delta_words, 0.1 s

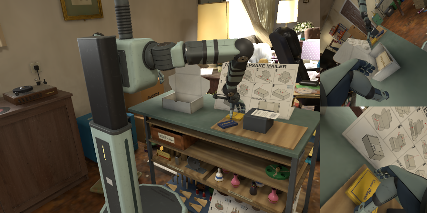R 374 538 1231, 1 100 2, 68 -2 73, 81, tips 13 -14 101, 17 93 103, 4 93 103, -11 93 100. L -62 406 1569, 7 100 -4, -89 8 46, 64, tips 12 -1 105, 17 -78 105, 3 -78 105, -11 -78 102. Base. Camera 1283, -3 35 94, 100 9 0

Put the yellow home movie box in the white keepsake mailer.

R down 12 tipaway 0t500500500i500499500m500501500r500500500 L right 0 close 1t500500500i500500500m500500500r500500500 B500500500
